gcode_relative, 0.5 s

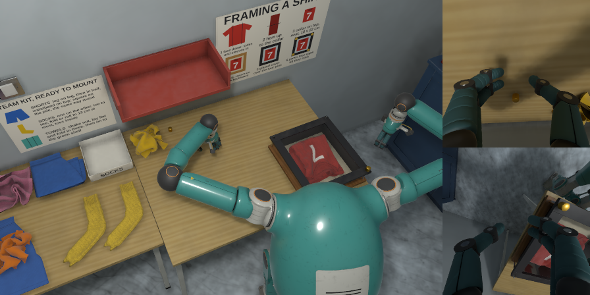R 386 -345 160, -1 1 -100, -69 72 1, 39, tips 0 -29 145, 12 27 146, -12 27 147. L 508 385 43, 20 3 -98, -13 99 0, 41, tips 0 30 146, 12 -28 147, -12 -29 147. Base. Camera -542 451 1491, 58 -7 -81, -11 -99 1

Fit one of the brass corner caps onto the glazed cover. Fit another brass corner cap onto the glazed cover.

T1 G91 G1 X0.0 Y0.0 Z0.0 A0.0 B0.0 C0.0 S39.2
T2 G91 G1 X12.5 Y3.4 Z-4.2 A0.0 B0.0 C0.0 S41.1
M100 (base) 0.3 0.2 0.0
